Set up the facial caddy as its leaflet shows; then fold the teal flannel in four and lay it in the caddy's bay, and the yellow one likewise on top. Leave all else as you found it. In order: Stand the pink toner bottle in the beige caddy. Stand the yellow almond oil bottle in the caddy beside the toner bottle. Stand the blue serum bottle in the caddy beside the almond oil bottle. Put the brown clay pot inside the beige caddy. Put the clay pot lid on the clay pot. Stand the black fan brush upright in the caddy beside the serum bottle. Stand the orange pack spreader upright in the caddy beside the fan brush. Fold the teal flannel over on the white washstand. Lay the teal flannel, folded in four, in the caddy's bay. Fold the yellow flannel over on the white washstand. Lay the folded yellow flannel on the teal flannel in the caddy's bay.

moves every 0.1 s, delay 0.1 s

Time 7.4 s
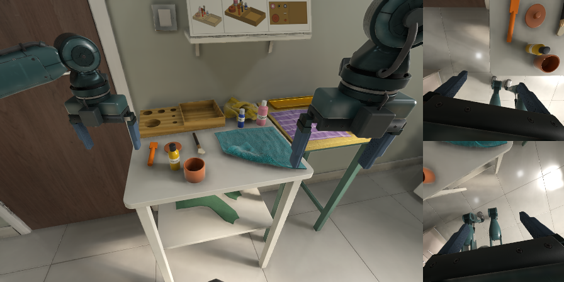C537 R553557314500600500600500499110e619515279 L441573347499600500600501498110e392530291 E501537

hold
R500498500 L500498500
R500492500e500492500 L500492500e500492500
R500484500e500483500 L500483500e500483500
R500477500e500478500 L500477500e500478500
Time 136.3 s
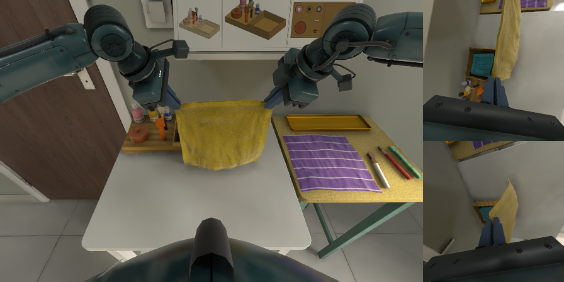C546 R536569356469587538501540408004e615517289 L479569356531587538500540408003e399539299 E500546

R493487508e494494504 L492487507e498494499
R497494504e497498502 L496495504
hold
hold
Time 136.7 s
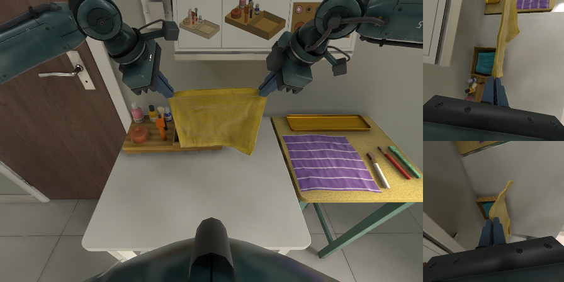C546 R533564359469587538501540409004e611514292 L476564358531587538500540408003e398537298 E500546

hold
hold
hold
hold
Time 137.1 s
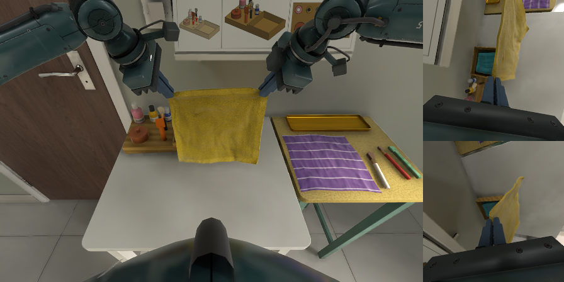C546 R533564359469587538501540409004e611514292 L476565358531587538500540408003e398537299 E500546

hold
hold
hold
hold
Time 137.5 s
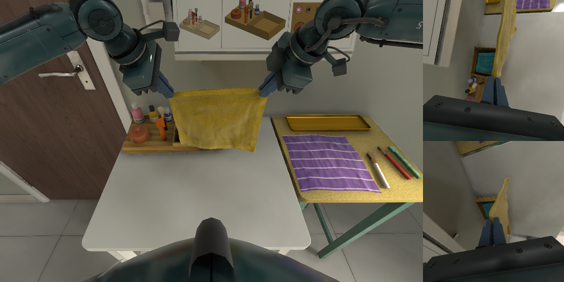C546 R533564359469587538501540408004e611514292 L476565358531587538500540408003e398537299 E500546

hold
hold
R500502495 L500501494
R500505488 L500504487
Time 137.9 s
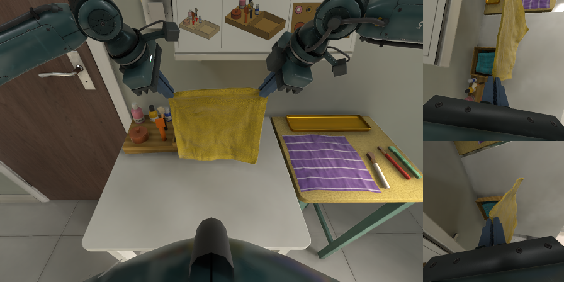C546 R533565359469587538501540408004e611514292 L476565358531587538500540408003e398537299 E500546

R500510477 L499511478499500499500
R500517469498500499500 L499518469498500498500
R500526464496500498500 L500527463497501497500
R500534461495500497500e508505494 L500534461495501496500
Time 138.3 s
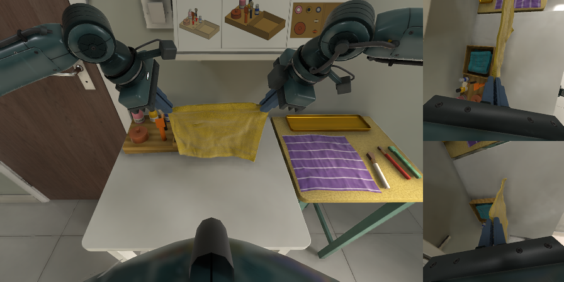C546 R533571348470588537501539408004e614515289 L476571347533587537501539408003e394539295 E500546

R500539462494501497500e504506498 L500538462494501496500
R500540464494501497500e501509502 L500539463493502495500
R500539462493501497500e501510503 L499539462493502495500
R499537460493501497500e499511505 L499537460494502495500
